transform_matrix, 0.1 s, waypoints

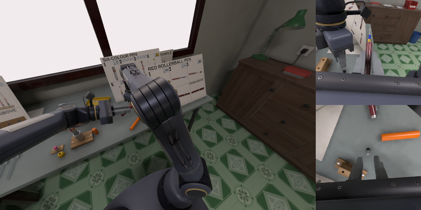R 503 -140 67, 0 0 -100, -59 81 0, 24. L 419 -77 149, -6 -96 -26, -100 7 0, 12. Base. Camera 44 -39 526, 62 -34 -71, -48 -88 0
right matrix: -0.807 -0.591 -0.002 0.503 -0.591 0.807 0.002 -0.140 0.001 0.003 -1.000 0.067; gripper: 0.024
left matrix: -0.018 -0.998 -0.064 0.419 -0.261 0.066 -0.963 -0.077 0.965 -0.001 -0.261 0.149; gripper: 0.012
base: 0.000 0.000 0.000

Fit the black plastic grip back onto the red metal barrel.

right matrix: -0.808 -0.589 0.003 0.501 -0.589 0.808 -0.002 -0.141 -0.002 -0.003 -1.000 0.057
left matrix: -0.020 -0.997 -0.070 0.419 -0.269 0.072 -0.960 -0.077 0.963 0.000 -0.270 0.149; gripper: 0.000
base: 0.000 0.000 0.001
